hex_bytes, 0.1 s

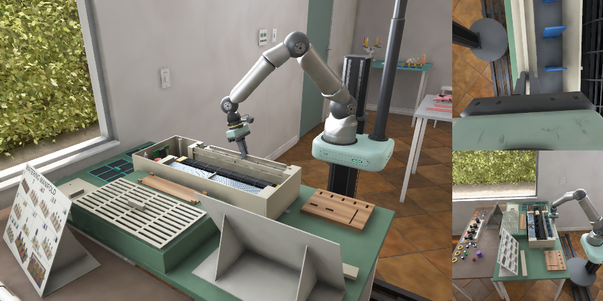R 68 589 1325, 28 94 -20, -57 0 -82, 7. Base. Camera 688, -1 40 92, 100 2 0

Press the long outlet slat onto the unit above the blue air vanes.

86A81E6F1800800800FFF800800800
